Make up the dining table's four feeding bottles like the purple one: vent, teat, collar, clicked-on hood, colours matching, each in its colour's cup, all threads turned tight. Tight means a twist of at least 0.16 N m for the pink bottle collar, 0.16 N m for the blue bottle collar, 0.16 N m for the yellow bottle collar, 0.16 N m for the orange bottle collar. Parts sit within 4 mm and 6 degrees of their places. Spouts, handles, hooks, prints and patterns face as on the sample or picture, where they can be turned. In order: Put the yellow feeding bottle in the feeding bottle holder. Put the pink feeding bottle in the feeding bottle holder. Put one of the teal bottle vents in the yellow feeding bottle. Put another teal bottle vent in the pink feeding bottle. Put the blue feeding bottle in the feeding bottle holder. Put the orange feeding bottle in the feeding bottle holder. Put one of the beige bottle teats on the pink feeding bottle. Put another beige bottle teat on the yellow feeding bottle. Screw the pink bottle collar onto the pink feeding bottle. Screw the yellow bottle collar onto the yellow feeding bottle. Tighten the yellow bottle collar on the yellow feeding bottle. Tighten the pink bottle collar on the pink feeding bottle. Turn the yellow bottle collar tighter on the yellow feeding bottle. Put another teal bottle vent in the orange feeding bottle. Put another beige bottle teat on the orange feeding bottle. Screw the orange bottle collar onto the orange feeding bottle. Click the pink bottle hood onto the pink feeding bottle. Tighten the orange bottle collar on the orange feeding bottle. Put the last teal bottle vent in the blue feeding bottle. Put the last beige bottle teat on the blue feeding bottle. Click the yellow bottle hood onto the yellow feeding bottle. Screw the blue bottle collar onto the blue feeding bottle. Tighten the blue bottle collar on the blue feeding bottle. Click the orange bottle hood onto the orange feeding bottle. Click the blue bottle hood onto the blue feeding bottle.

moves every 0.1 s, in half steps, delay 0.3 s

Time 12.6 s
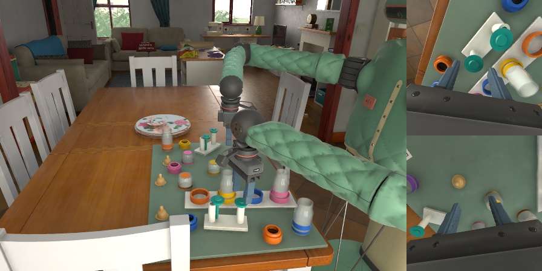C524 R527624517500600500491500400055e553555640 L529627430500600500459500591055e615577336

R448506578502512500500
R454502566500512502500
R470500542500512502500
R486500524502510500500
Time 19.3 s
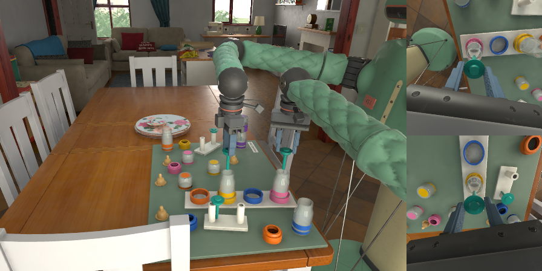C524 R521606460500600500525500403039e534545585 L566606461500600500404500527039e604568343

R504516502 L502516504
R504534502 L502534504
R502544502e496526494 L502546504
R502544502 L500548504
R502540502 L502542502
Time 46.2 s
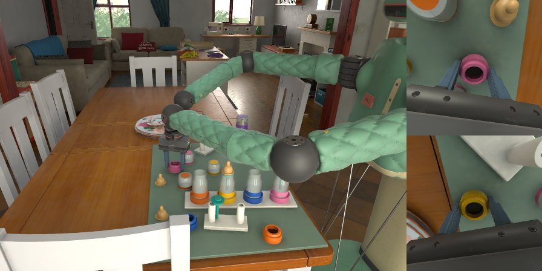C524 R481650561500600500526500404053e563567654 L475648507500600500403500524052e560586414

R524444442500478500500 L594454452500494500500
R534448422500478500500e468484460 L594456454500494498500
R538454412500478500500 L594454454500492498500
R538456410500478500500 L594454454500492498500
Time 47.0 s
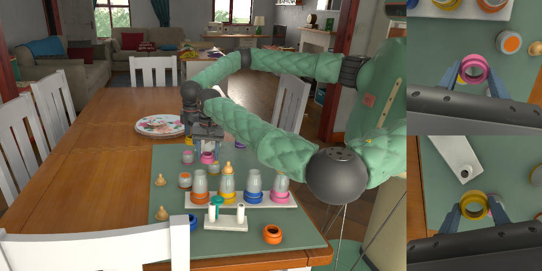C524 R490634537500600500556500417053e556561646 L508629490499600500401499515052e572579383

R540460406500478500500 L596454452500494498500
R540458408500478500500 L594456454500494498500
R540460408500478500500 L594454456500494498500
R538462408500478500500e466486420 L594456456500494498500e548482444
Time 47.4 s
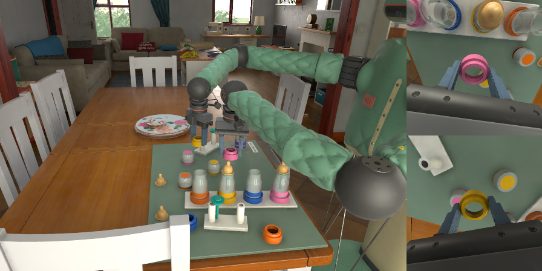C524 R498626517500600500569500427053e549557635 L528619480499600500401499510052e581576369

R538460408500478500500 L596464452500494498500
R540460406498478500500 L596474452500494498500
R540460406498478500500 L588490458500494498500
R538462408500478500500 L572502466500494500500
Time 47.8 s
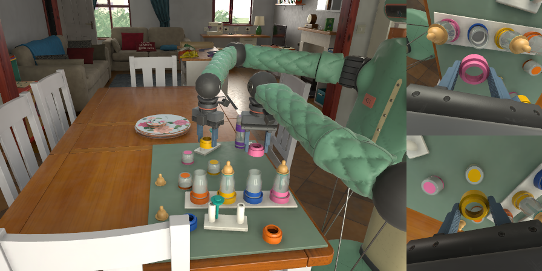C524 R505619500500600500578500438053e542553620 L545611472499600500400499506052e591572356

R540468406500478500500e476490406 L550508478500494498500
R540480408500478500500e480492410 L528506490500494498500
R534496422500480500500e484502420 L512502498
R528506438498478500500 L504498502500498500500
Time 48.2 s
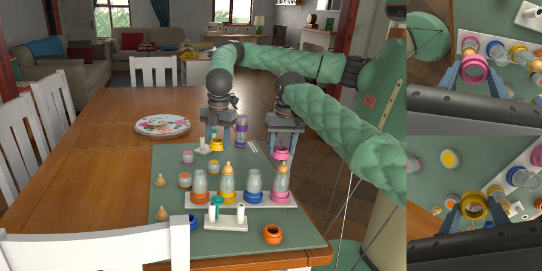C524 R514610477500600500589500454052e537550604 L564609462499600500400499501052e603570345

R518508460498478500500
R512504480498480500500
R506500494500488500500
hold
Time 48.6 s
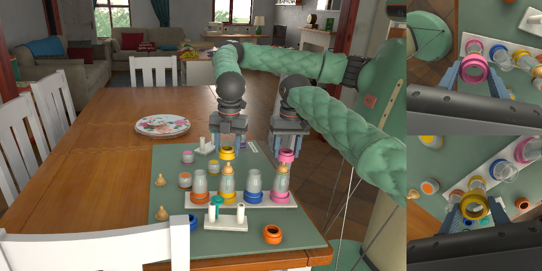C524 R521610461500600500595500469052e534548588 L567610461500600500400500499052e605571343

hold
R502496502
hold
hold
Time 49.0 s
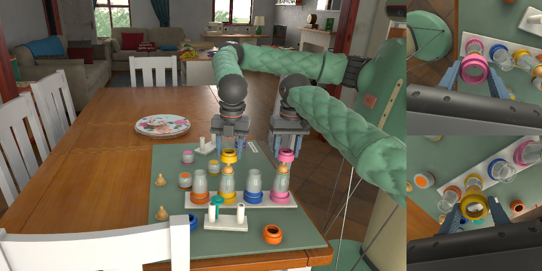C524 R522610459500600500597500476052e533549585 L567610461500600500400500499052e605571343

R502498504 L500498504
R502498508 L500498506
hold
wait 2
R502516502
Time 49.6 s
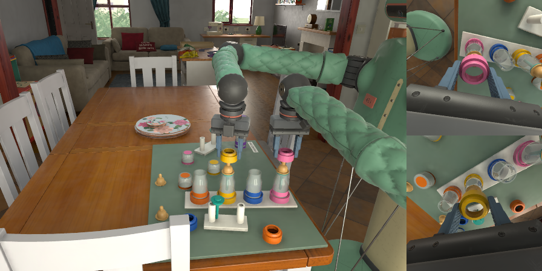C524 R522610459500600500597500476052e533549585 L566610461500600500400500499052e605571343

R500536504
R500546504
R500544502 L502500504
R502538502 L502516504
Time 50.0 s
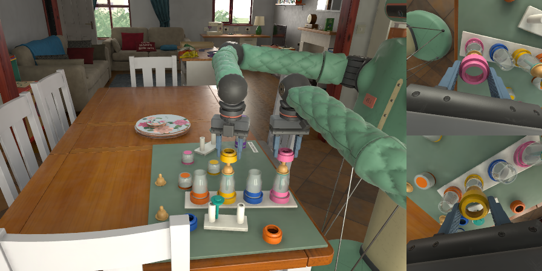C524 R522612460500600500597500476052e533550585 L566610461500600500400500499052e605571343

R502528502 L502534502
R502522502 L502544502
R502516502 L502544502
R502508502 L502538502e504520500
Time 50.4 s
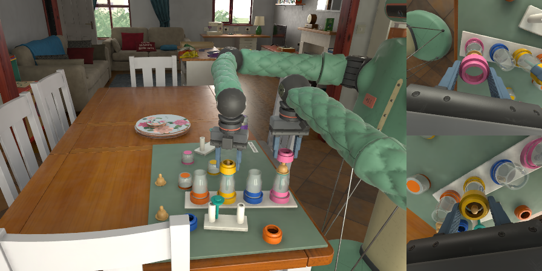C524 R521622460500600500597500476052e533555585 L566612461500600500400500499052e605572343

R502504502500508500500 L502530502
R502506502500546500500e498508492 L500522504
R502506502498586500500 L500516502
R502508502498608500500e500506494 L500508502
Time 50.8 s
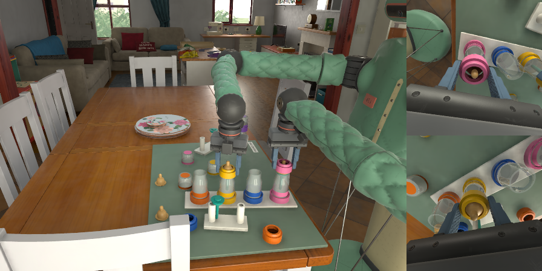C524 R521625460500600500597500476052e533557585 L567621461500600500400500499052e606577343

R502508502500612500500 L502504502500508500500
R502508502500612500500 L502506502500546500500
R502508502500614500500 L500508502500588500500e500498502
R502508502500614500500 L502508502500608500500e500494502
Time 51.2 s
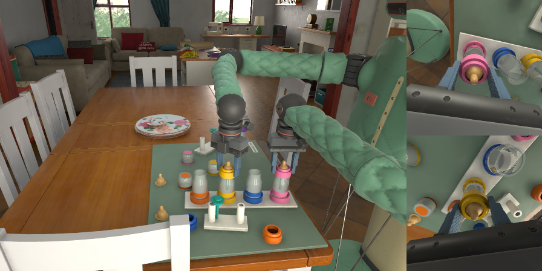C524 R522625460500600500572500430052e533556585 L566625461500600500400500499052e606578343

R502508502500612500500 L502508502500610500500e500500502
R502508502500612500500 L502510502500612500500e498500504
R502508502500612500500 L502510504500614500500
R502508502500614500500 L502510504500614500500
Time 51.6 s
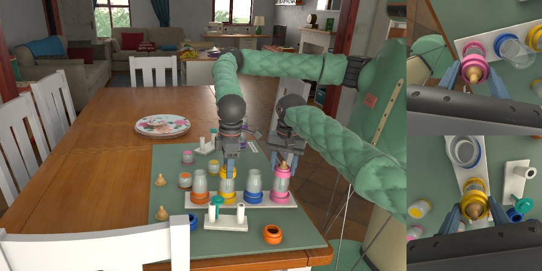C524 R522625460500600500496500400052e533555584 L566625461500600500413500550052e606577343

R502508502500612500500 L502510502500612500500
R502508502500614500500e500504494 L502510502500612500500e500500502
R502508502500614500500e500500496 L502510502500614500500e500494500
R502508504500614500500 L502510502500614500500
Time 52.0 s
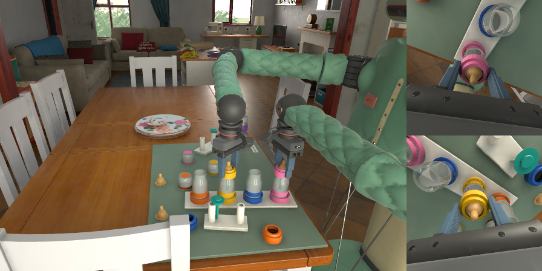C524 R522625460500600500424500435052e533555584 L566625461500600500478500598052e606576343

R502508504500612500500 L502510502500614500500
R502508504500612500500 L502510502500612500500
R502508502500614500500 L502510502500614500500e498498504
R502508502500612500500e498504490 L502510502500612500500
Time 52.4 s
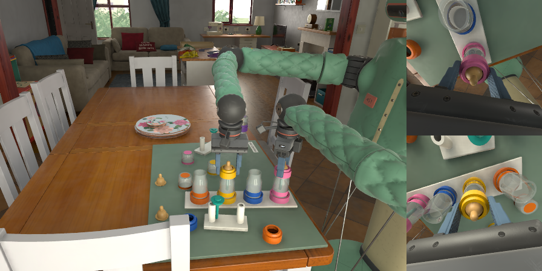C524 R521625460500600500401500513052e533553584 L566625461500600500558500582052e606574343

R502508504500614500500e498504490 L502510502500614500500
R502508504500614500500e500500496 L504510502500614500500
R502508504500612500500 L504510502500612500500
R502508502500612500500 L502510502500612500500
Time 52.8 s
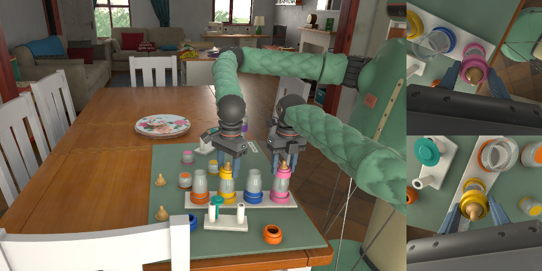C524 R521625460500600500442500581052e533552584 L566625461500600500599500514052e606572343

R502508502500614500500 L502510502498614500500
R504508504500614500500 L502510502498614500500e498498500
R504508504498614500500 L502510502500614500500e498496504
R502508502498612500500 L502510502500612500500
